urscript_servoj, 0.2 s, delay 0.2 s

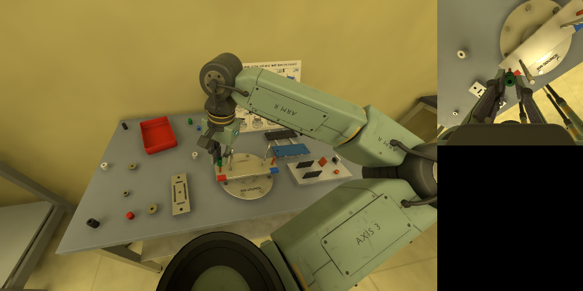R joints 68 104 -60 130 -59 102 -81, 535 6 970, 0 1 -100, -50 -87 0, 19. Torso joints 597. Base. Head 2 45. Camera 237 2 1328, 70 2 -71, 3 -100 0
servoj([1.1912, 1.8209, -1.0478, 2.2666, -1.0270, 1.7818, -1.4170])
rq_move(215)
set_torso([0.597])
set_base([0.000, 0.000, 0.0000])
set_head([0.0308, 0.7932])

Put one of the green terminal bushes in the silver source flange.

servoj([1.1925, 1.8143, -1.0565, 2.2756, -1.0367, 1.7761, -1.4152])
rq_move(225)
